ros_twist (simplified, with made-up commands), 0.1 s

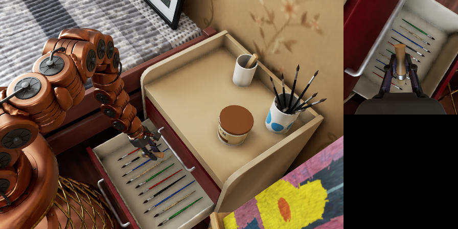R 512 -73 205, 17 -49 -85, -94 -35 2, 19. Camera 113 -528 1369, 41 38 -83, 69 -72 1

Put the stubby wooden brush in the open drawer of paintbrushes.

twist: {linear: {x: -0.081, y: 0.025, z: -0.177}, angular: {x: 0.62, y: 0.25, z: 0.00}}
gripper: {position: 0.000}
